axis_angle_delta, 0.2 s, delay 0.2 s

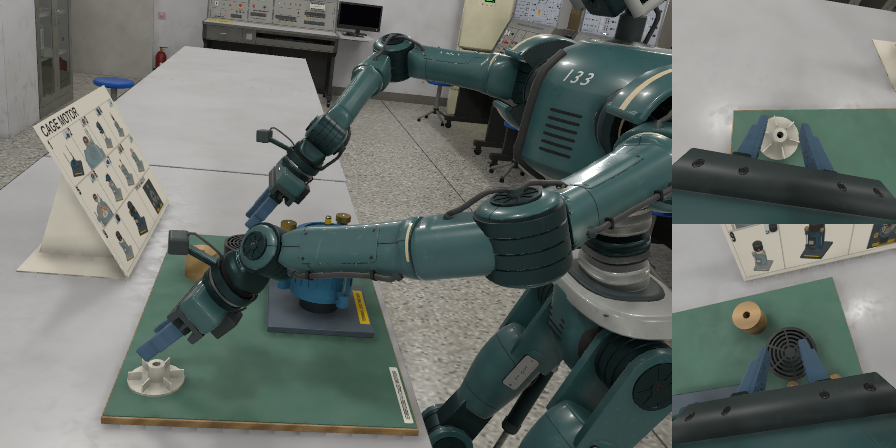R 562 -199 106, 57 -1 -82, 0 -100 1, 41. L 678 197 74, 66 -17 -73, -26 -97 0, 44. Base. Camera 571 962 540, -13 -93 -35, -99 10 11

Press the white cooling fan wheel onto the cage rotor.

right position: 0.6 -0.4 -1.8; rotation: 0.08 -0.46 0.89 2.8
left position: 0.0 0.0 0.0
base: 0.0 0.0 0.0
